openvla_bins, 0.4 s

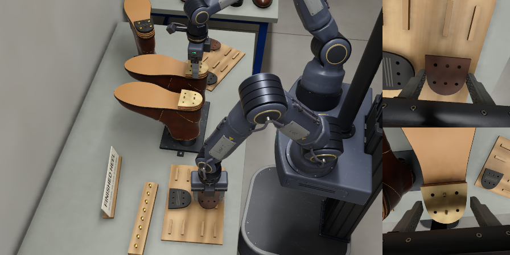R 21 -213 1408, 1 63 77, 15 -77 62, 82. L 56 225 1315, 1 63 77, 100 0 -1, 70. Base. Camera 1189, -1 -63 -77

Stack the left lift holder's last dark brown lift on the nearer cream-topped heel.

133 91 131 128 131 132 190 124 91 106 128 110 106 139 128 128 128
